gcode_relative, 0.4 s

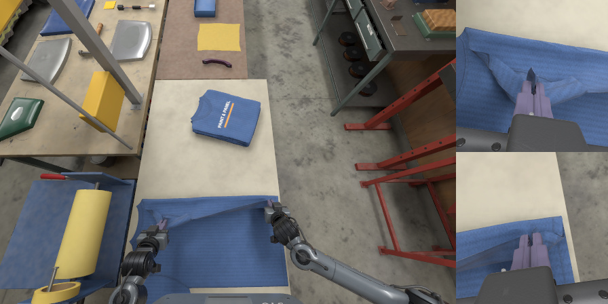R 288 -194 64, 52 1 -86, 1 -100 -1, 4. L 203 264 118, 52 1 -86, 1 -100 0, 4. Base. Head 0 69. Camera 216 0 900, 36 0 -93, 0 -100 0

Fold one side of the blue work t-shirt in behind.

T1 G91 G1 X-7.3 Y0.0 Z-7.9 A0.0 B-1.7 C-0.2 S0.0
T2 G91 G1 X-17.7 Y-0.3 Z-18.9 A0.0 B-2.1 C0.0 S0.0
